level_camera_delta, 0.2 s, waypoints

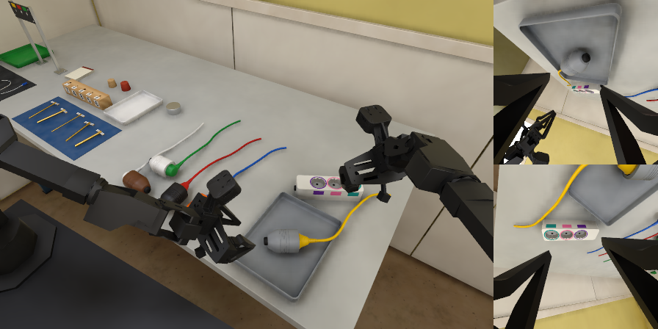R 229 482 447, -16 86 49, -96 -1 -29, 66. L -16 542 354, 68 67 28, -45 9 89, 66. Camera 1480, -1 70 72, 100 2 0

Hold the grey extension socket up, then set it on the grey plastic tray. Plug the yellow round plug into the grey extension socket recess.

R507520541502514500500 L500500500500500500499
